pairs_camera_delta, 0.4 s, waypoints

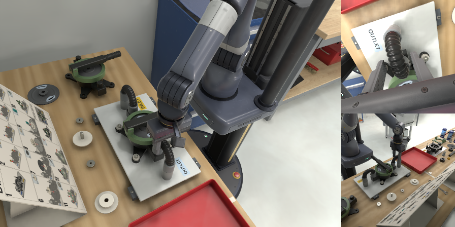R -16 96 760, -12 66 74, -86 30 -41, 46. Base. Camera 740, 13 -66 -74

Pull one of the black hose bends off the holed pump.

position x=-1 y=+1 z=+0 rotation rx=+0.1 ry=+0.0 rz=+0.0 grip=-42
